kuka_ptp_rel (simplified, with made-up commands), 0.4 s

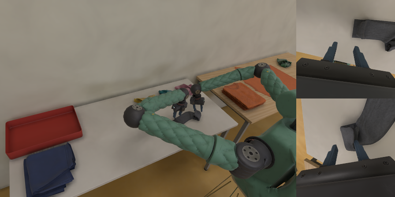R joints 96 31 -115 103 100 -83 -60, 698 -111 885, -25 -21 -95, 74 59 -33, 46. L joints 97 44 -108 118 88 -76 78, 668 142 952, 0 0 -100, 8 -100 0, 45. Torso joints 698. Base. Camera -117 912 1990, 65 -41 -65, -47 -88 9

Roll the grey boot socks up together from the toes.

R: PTP_REL {A1 0.18, A2 7.03, A3 1.08, A4 9.11, A5 -10.81, A6 10.33, A7 4.94}
L: PTP_REL {A1 -0.05, A2 -0.02, A3 -0.02, A4 -0.08, A5 -0.01, A6 0.03, A7 -0.06}
